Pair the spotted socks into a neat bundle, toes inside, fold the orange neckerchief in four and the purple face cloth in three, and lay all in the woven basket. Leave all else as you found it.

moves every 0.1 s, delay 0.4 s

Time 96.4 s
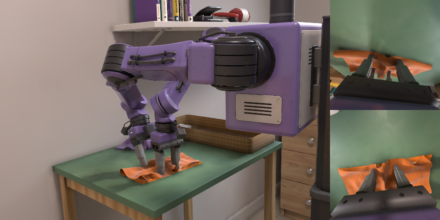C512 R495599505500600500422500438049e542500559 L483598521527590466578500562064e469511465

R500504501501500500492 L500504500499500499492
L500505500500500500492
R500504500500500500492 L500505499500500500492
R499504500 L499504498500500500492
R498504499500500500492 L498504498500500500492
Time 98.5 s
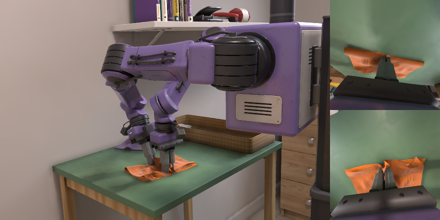C512 R495599505500600500422500438009e542500558 L483598521528590466578500563003e469511465

Le495526488
L499504499e495535486
Le497539486
Le500540486
Le503541488
L499505499e506540490
L499504499e508538492
R500495500500499499500 L499495499e506527493
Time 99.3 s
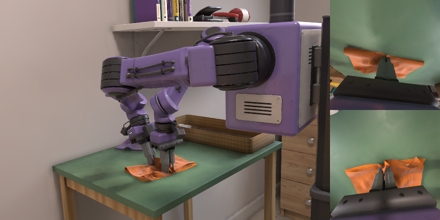C512 R495599505500600500422501438009e542500558 L483598521528590466578500562003e467519461

R500481500500498499500 L498482499500498500500e499508494
R500464501500497500500 L498465499500497500500e493488494
R501451501500496500500 L499451499500496501500e489474496
R504445502500495500497 L502444500499495500500e489467496
R507444504499494500500 L504443502499495500500e491465499
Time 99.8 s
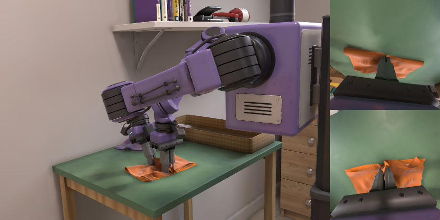C512 R495599505501600500422501438006e542500558 L483597521528590466578500563003e469534457

R514449510499489499500 L509449505498490499500
R524457518498483499500e529480528 L516458509498483499500
R535467526498477498500e536489537 L525469514497477498500
R543475533497473498500e543497544 L532477518496473498500
R547480537497471498500e549501546 L537482520496471498500
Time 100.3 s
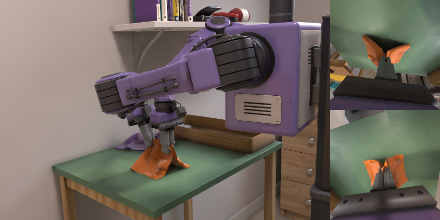C512 R495583505500600500425501434006e547489561 L483582520529590467575500566003e465526455

R550483539496470497500e553504544 L539485521496470498500
R550484540496469497500e557507540 L541485521497469498500
R549484540496469497500e559509535 L541485520497469497500
R547485540496469497500e562512532 L542485519496470498500
R546485539495470498500e563515526 L542485519495470498500
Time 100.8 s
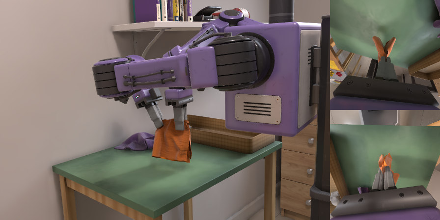C512 R509566515502600497449499414006e562484575 L493566526539588474551503586003e464517456

R544485539494470498500e564517521 L542486519494470498500
R543485539494470498500e564519516 L542485518493470498500
R542486539494470498500 L543486518493471498500
R541488539493470498500 L543486518493471498500
R541490540493471498500 L545488521494472499500
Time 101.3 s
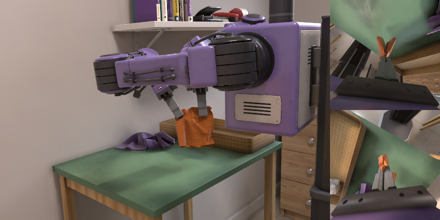C512 R527560529506600493485494401006e587488589 L508561533549586487515506599003e465515458

R542492541494472498500 L547490524494473499500e512486520
R545496544494475499500 L551493529494475500500e519487529
R548499547495478499500 L555496533495478500500e526487536
R551502549495480500500 L557499537495480500500e533487541
R552505550495481500500 L558501539495482501500e539488542
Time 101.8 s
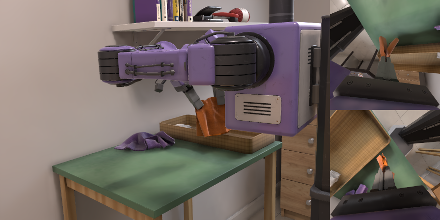C512 R546554546512598487530484406006e614496593 L527555540553585501470517594003e467509462

R550510547496482500500 L555506537496483501500e541491540
R545515542496483499500 L551511534496484501500e541494535
R535524531497488499500 L539521525498487500500e532505527
R524534519498493499500 L526532515499492500500e521517518
R514542509 L513541507e510524509
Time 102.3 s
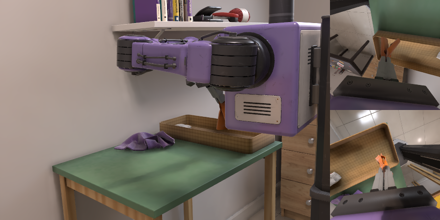C512 R566553564515597484557478421006e640507586 L550553553550586510443524578003e478504476

R506545503e507508493 L505545502e505526505
R500546503 L498546502
R495545506 L494545505
R490543510 L489544509
R485541514 L484541514
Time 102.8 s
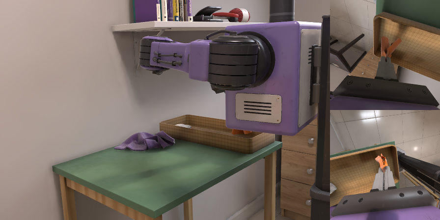C512 R580563576518597482569474432006e653516576 L566562562548587515431527567003e491506486

R480538518 L480538518e511527504
R477535521 L477535520e513527504
R477530521 L477530520e515525505
R480524519 L480524517
R485516513 L486516512
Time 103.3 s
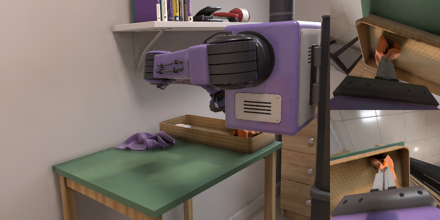C512 R578580578519597482569474432006e649515579 L564579564548587515431527567003e493516487

hold
L497503503
hold
hold
hold
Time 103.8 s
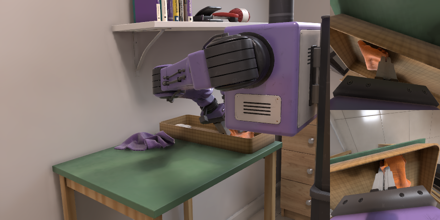C512 R570593587519596482569474432006e637510587 L555592573548586515431527567003e499526489

hold
hold
hold
hold
hold
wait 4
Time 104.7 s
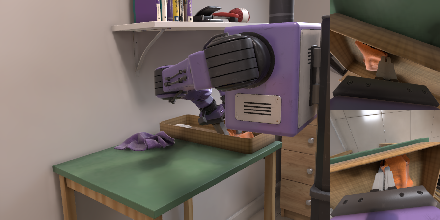C512 R569594587518597482569474432006e636510588 L554593574548587515431526567003e499526489

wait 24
R498487502 L498487501
R497474503 L496474503
R497459503 L496459503
R499452501 L499452501e492476500
R505449495 L506449495e490474499
R512449489 L512449489e487473495
R520455482 L520454482
R526462477 L525462476
R530475472 L531475472
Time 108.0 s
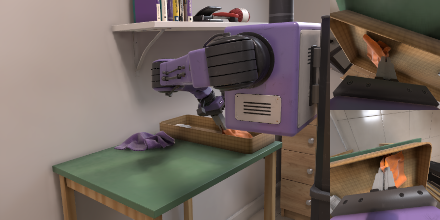C512 R568583588518597482569475432006e639510586 L553582575548587515431526567003e497520489

R532486470 L532486470e493485496
R529495473 L529495473
R524500478 L523500478
R516501485 L514501486
L507501493
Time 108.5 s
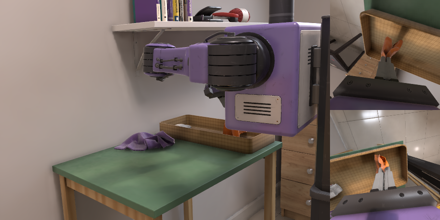C512 R574567582518597483569475432006e649516580 L560566569547587515431526567003e492509487

hold
hold
hold
hold
R500500500
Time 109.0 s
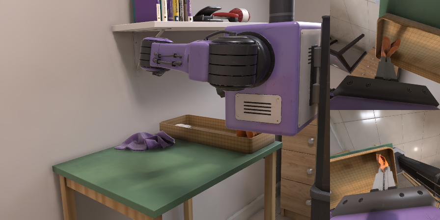C512 R584565573518597483569475432006e657522572 L569564559548587515431526567003e491506486

hold
hold
hold
hold
hold
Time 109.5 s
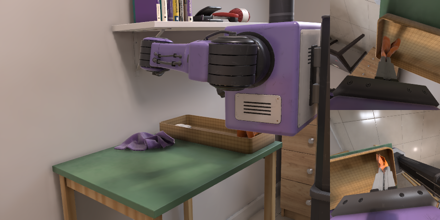C512 R584565572518597482569475432006e657522572 L570564559548587515431526567003e491506486

R500502499 L500502499
R499511499 L500511499
R499521498 L499521498
R496528501 L496528500
R492529504 L492529504
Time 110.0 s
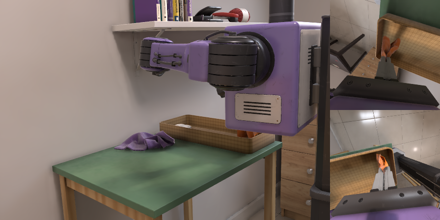C512 R584565573518597482569474432006e657522572 L570564559548587515431526567003e491506486

R486524510 L486524509
R481518514 L481518514e501518500
R479514517 L478515517e502518500
R478514519 L477514518e504517502
R479515519 L478516518e507516504
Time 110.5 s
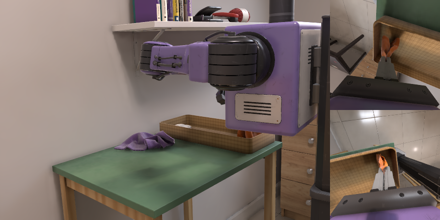C512 R583572572519597482569474432006e656523572 L569570559548587515431526567003e491509486

R479517519 L479517518
R480519518 L481519518
R481521517 L482521516
R483523515 L483523515
R485523513 L484524514
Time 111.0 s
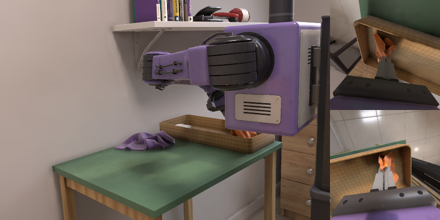C512 R576579579519597482569474432006e648516580 L561578565548587515431527568003e492516487

R488524511e477493510 L487524511
R491522509 L490522509
R494516505 L494516505
hold
hold
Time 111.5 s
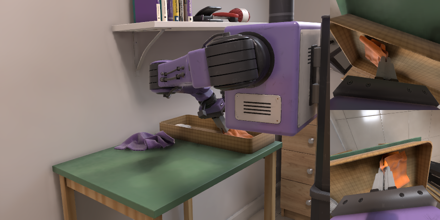C512 R568587586519597482569474432006e636507588 L554586572548586515431527568003e497523488

hold
R500500500
hold
R500500500500500500514 L500499500500500500517
R500498500
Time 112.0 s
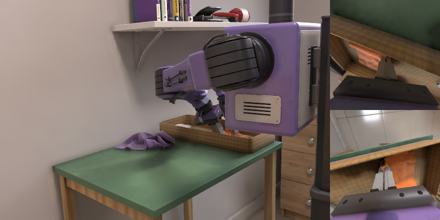C512 R566594589519597482569474432006e631506590 L551593575548587515431527567003e500526489

R498492501 L497492500
R496482504 L494482501
R494472507 L490472502
R493466509 L488466502e491485499
R493464509 L485464502e491485499
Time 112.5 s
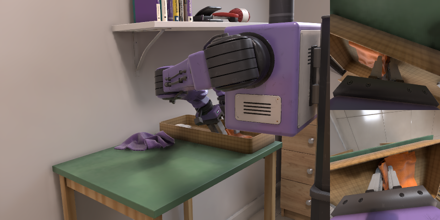C512 R566594589518597482569474432020e631506590 L551593575548587515431526567020e500526489

R494464508 L483465502500501501500e492486498
R495466506 L475469500500505505500
R496469503 L462476498499511510500
R498476501500500500503 L450484495499517516503
R499484500 L443492493499522522500
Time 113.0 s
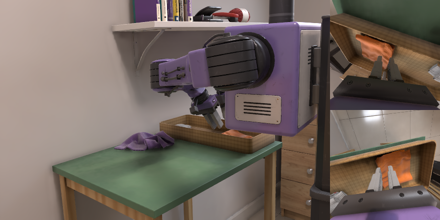C512 R563583592518597482569475432020e632505589 L547581576548587515431526567020e497521489

R500491499500500500503 L438497491499525525500
R500494499 L434500491499527527500
R500495499500500500503 L431501491499528528504
R499495499 L429501491499529529500e496493499
R499495500500500499503 L428501491499528529500e491495496
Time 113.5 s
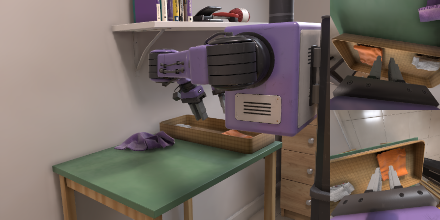C512 R562572593518597482569475432026e633503589 L529574575533594507442514580023e496514489

R500494500 L428500492499528529500
R500494500500500500504 L428499492499528529504
R500495499 L429499493499528528500
R500495499500500500503 L430499493498528528503
R500495499 L431500494499528528500e476497483
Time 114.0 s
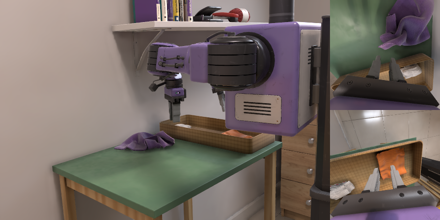C512 R562570593518597482569475432032e633503588 L501574573496600502475497597027e496510489

R499494499 L435507495499526526500
R499492499 L440518495499521521500
R499490499 L450529496499515515500
R500489499 L461538496500509509500
R500490499 L471539497500505505500
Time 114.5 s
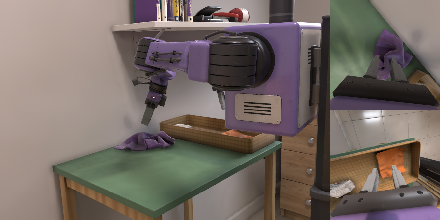C512 R562568593518597482569474432039e634502588 L472574571459591511516496599034e488507484

R500492499 L479534497501503503500
L487524498e500517498
R500497500 L493514499
hold
hold
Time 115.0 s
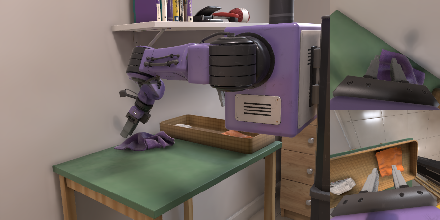C512 R562564592518597482569474432039e634502588 L454586570447583519534501594034e483513480

hold
hold
L495507502500499500500
L491513505
L489516505
L490514505500499500500
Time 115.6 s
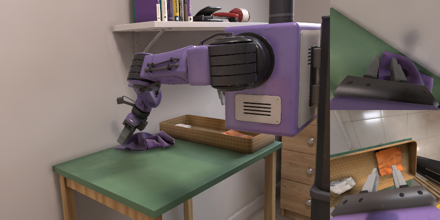C512 R562563593519597482569474432039e634501588 L452591570446582520535500594034e483517480

L491512503
L493510502
L495507501
L497506501500500500492
L498505501
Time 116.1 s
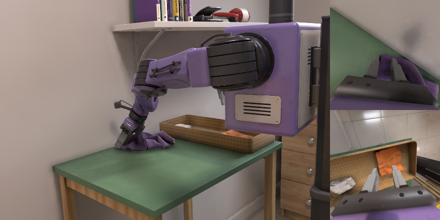C512 R562563593519597482569474432039e634501588 L448596572446582519534500594034e487522483

L499505502499500500492
L499505501
R499500500 L499505500499500500492
hold
L499505499499500500496
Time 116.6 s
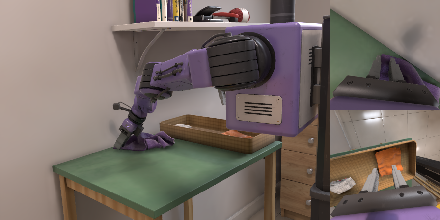C512 R562563592518597482569475432039e634501588 L447597573446582520534500594019e490524484

hold
L499505499499500500497
hold
hold
hold
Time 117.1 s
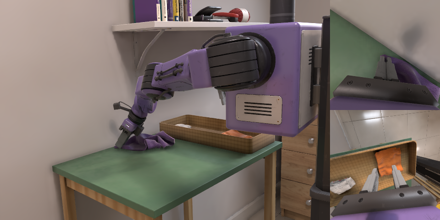C512 R562563592518597482569475432039e634501588 L447597573446582519534500594005e491524485

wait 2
R500501499 L501503489499496493500
R502501498 L503499480498493486500
R503501497 L506495472497490481500
R504501496 L508491469496490479500
R504501495 L509488469496489479500
R505501495 L509487469496489478500
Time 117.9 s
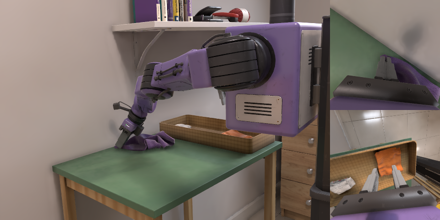C512 R562563592518597482569474432039e634502588 L447597573446582519533500594004e491524485

R503501495 L510488469497489478500e477495477
R502501494 L510489468497489478500
R500501493 L511490467497489478500
R497501490 L511490465497488479500
R489501483502505501500 L513491457497486484500
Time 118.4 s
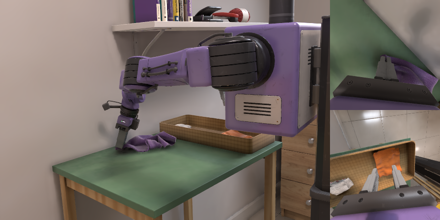C512 R564564590519597482569474432039e636503587 L450594560471595507517498598004e480519477

R479502474504510502500 L515491448498483490500
R468502465505515503500 L516494439499481494500e468487438
R460501458506517503500 L518497434500480497500
R456501455506518504500 L519500432500480498500
R454501455506518504500e452471506 L520501432499480499500
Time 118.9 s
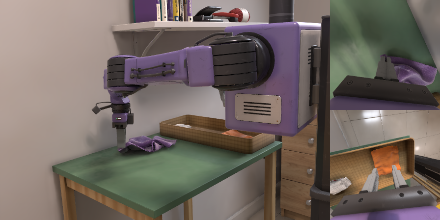C512 R562564586518597483567475430039e636503587 L454590546496600501501500600004e470517466

R454501456506517504500e448472503 L520501432499480499500e490488438
R454501455505517504500 L520501432499480499500e494492437
R454501455505517504500 L520502432499480499500
R454501455505518504500 L520501432499480499500
R455501455506518504500e440477485 L520502432499480499500
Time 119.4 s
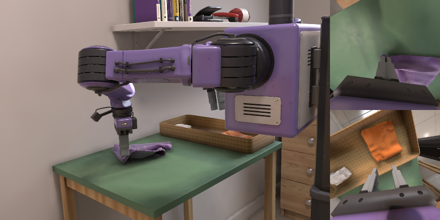C512 R545565571511599489550485414039e622493590 L460589520499600500474499596004e459511441

R456501457506517504500 L520501434500481499500
R460501460505516504500 L519501441500482499500
R465501465504514504500 L516501449500485499500
R473501473503511503500 L513501460499488500500
R480500481502507502500 L510500471499491500500
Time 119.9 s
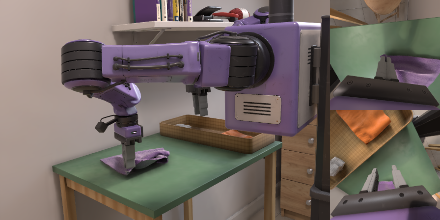C512 R526565553505600495528494404039e598481589 L466590492500600500449500586004e457508416

R488500489501504502500 L506500483
hold
R498500498500501501500
hold
hold
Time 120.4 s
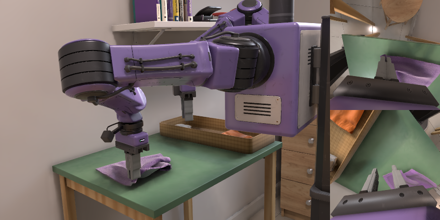C512 R514566542501600500512500401039e579475581 L471591475500600500435500576004e462508396

L500499500500499500526
L500496500
L500485500e502498497
R499501501e499504502 L499475502500500500500e503496495
R493506501500497500500 L495473507500501500500
R486513500500493500500 L489479514500502500500
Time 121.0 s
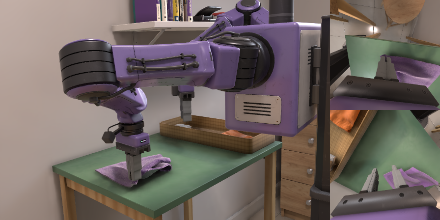C512 R513566541500600501511501401039e578474580 L471591473500600499433500574015e463508394

R476522500500488500500 L478490526500504500500
R468530500500484500497 L468499538500506500503
R467531499500482500500 L460504547500507500500e483497547
R469529500500481500500 L456506552500509500504e484502554
R473526499500480501500e478528496 L454506555500509500500e486506556
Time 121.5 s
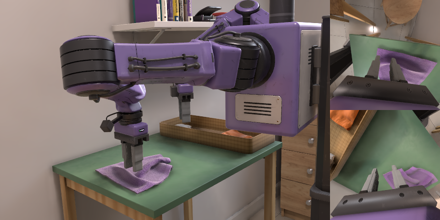C512 R511567541500600501513501401039e576476580 L470583475500600500433500574030e463506394

R474525500500481501500e480528496 L455507555501509500500
R471527499500484501500e478531493 L457512552501508500500
R468529500500488501500 L462518546
R470528499500492501500 L469520536501503501500
R475523499 L478519526501502501500
